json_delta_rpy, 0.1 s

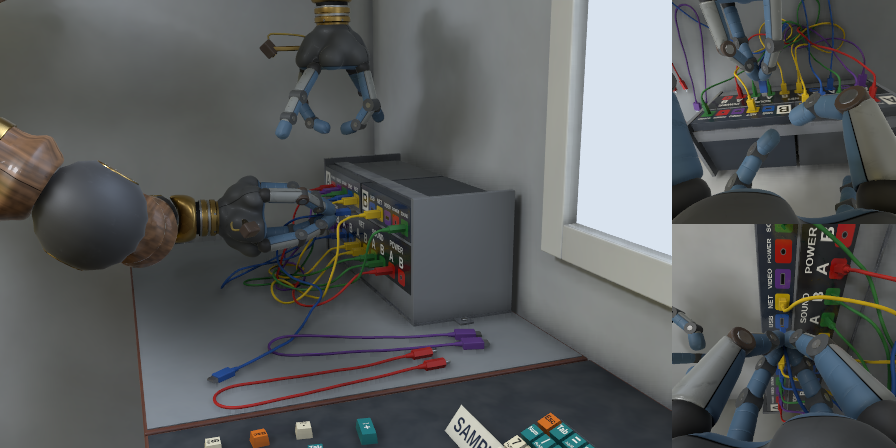R 646 331 950, 95 31 -5, -25 64 -73, 3, tips 0 -10 178, 9 1 180, 0 12 178, -11 -1 178. L 665 387 1079, 0 0 -100, -86 52 0, 24, tips 0 22 162, 146 0 157, 0 -21 163, -146 0 157. Base. Camera 727 -830 1209, -5 97 -23, 100 5 -3

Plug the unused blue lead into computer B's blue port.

{"right": {"position": {"x": 7.1, "y": 2.2, "z": -0.6}, "rotation": {"roll": 1.1, "pitch": -0.2, "yaw": 0.5}, "grip": 0.00}}
